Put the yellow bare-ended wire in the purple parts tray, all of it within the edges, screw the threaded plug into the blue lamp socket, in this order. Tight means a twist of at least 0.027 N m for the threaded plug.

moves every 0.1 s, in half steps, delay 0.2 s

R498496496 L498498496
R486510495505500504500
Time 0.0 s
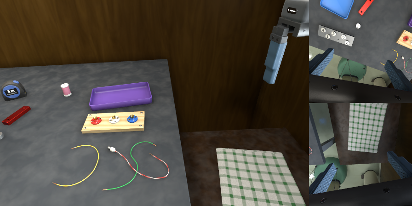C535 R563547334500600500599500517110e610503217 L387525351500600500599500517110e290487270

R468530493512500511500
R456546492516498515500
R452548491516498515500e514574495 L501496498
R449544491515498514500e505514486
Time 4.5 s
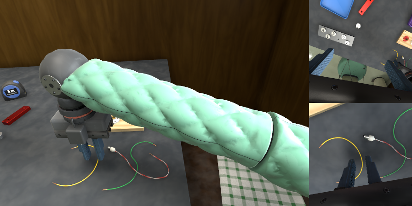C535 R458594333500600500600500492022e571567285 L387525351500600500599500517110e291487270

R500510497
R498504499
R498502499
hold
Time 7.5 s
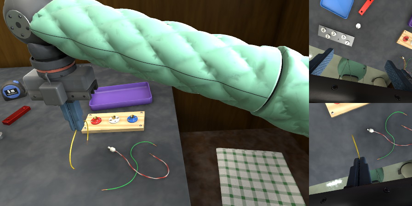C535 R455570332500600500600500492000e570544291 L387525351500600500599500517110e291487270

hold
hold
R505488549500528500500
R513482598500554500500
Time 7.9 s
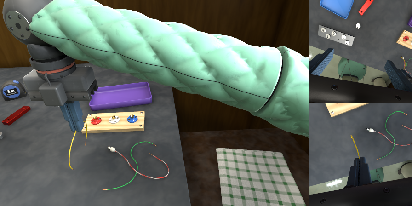C535 R455570332500600500600500492000e570544291 L387525351500600500599500517110e291487270

R516484618500564500500
R516488618501566498500
R518490619503568500500e457492533
R518494619503568500500e455496533
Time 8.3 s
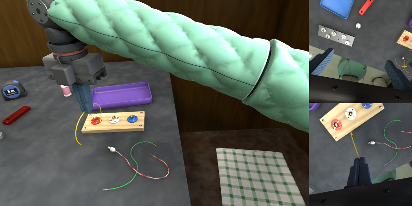C535 R457568349500600499592500462000e566544294 L387525351500600500599500517110e291487270

R518498622503568500500e452496534
R516502618503564500500
R518506612503562500500
R515512606503560500500
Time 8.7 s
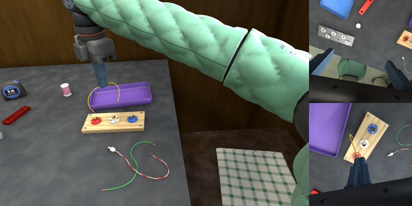C535 R461568375500600499562499422000e558542300 L387525351500600500599500517110e291487270

R510522586503548500500
R508536566503536500500
R505548544503520500500
R500556530503510500500e468526516
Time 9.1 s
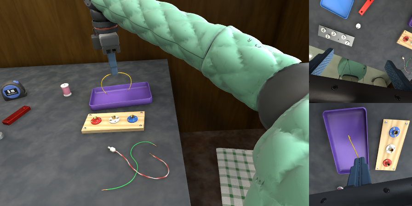C535 R464571397500600499525499403000e548542306 L387525351500600500599500517110e291487270

R495558526e469522514
R494554531
R494550531
R494546528
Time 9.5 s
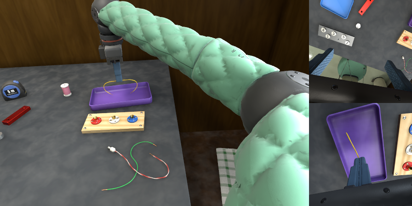C535 R465583406500600500515500401000e544546308 L387525351500600500599500517110e290487270

R494538521500500500500
R497530518
R497518510
R496510505501500498512
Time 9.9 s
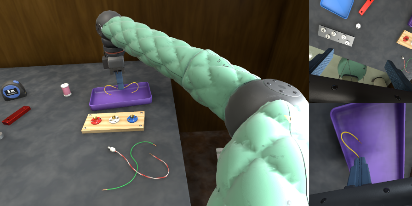C535 R464594412500600500515500401000e539551310 L387525351500600500599500517110e291487270

hold
R498498499
R500496497
hold
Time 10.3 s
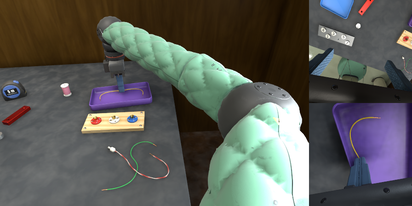C535 R463597414500600500515500401002e537552311 L387525351500600500599500517110e291487270

hold
R499468492502498501500
R499442484502494501500e498478503
R501434473505484504500
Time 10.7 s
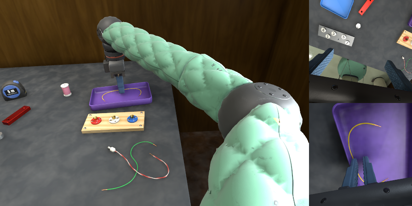C535 R464597414500600500515500401012e537552311 L387525351500600500599500517110e291487270

R499442464506474505514
R501450458508460509500
R498458450512448511500
R501466443516442512500
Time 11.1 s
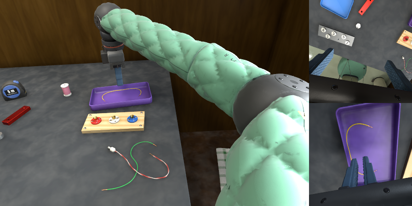C535 R464586409498600503526504403012e543547308 L387525351500600500599500517110e291487270

R499470439517438511500e553508467
R500474437520438510500e551510466
R500482434520440510500e551516463
R501492433521440509500e555516457
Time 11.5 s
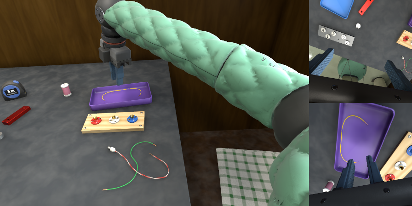C535 R464579398487599511562517423026e556548301 L387525351500600500599500517110e291487270

R499494432525438507500
R500496430528438506500
R499498429529440505500
R500498430532442501500
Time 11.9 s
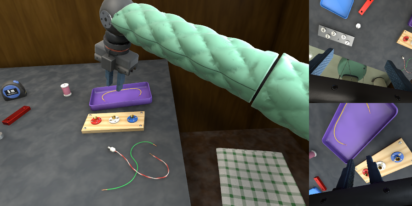C535 R464576384474595519587531462026e570550290 L387525351500600500599500517110e291487270

R500498427534440501500
R500496430534442501500
R500498430537444501500
R499506432538444499500e544502443
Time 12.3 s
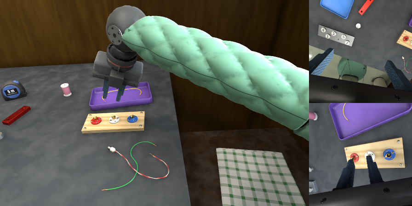C535 R465576369462589527593536511026e582552278 L387525351500600500599500517110e291487270

R500512437540446497500
R499524442541450496500
R500534444541454496500
R501538453536460495500
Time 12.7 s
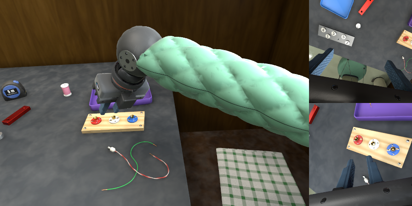C535 R465578355451580533579525557026e593552264 L387525351500600500599500517110e290487270

R500538460530468497500
R497530470518480499500
R499520479510488500500
R498508489
